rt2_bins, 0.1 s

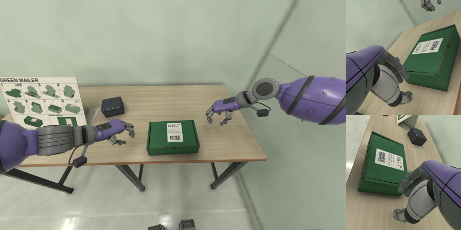R 398 -255 164, 0 0 -100, 49 87 0, 34, tips 15 22 124, 24 71 125, 6 71 126, -10 41 67. L 374 145 148, 17 -20 -96, -62 74 -26, 25, tips 15 -27 124, 23 -67 125, 7 -67 125, -10 -40 66. Base. Camera 87 -11 571, 68 -9 -73, -14 -99 0

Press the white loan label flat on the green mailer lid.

0 128 128 128 128 128 128 163 128 128 128 128 128 128 128 128 128 128 128 128 128 128 128 128 128 128 188 128 128 128 128 128 128 128 128 128 128 128 128 128 128 128
